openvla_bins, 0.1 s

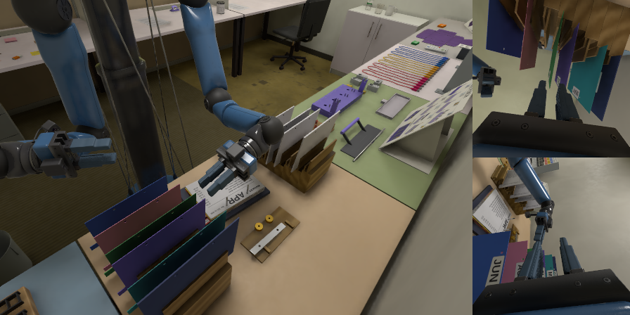R -287 -14 558, 98 -10 18, 5 -73 -68, 32. L -67 67 591, -70 63 -34, 71 54 -45, 21. Base. Camera 656, 5 -73 -68

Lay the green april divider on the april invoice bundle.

128 128 128 128 128 128 87 125 130 126 128 128 128 58 128 128 128
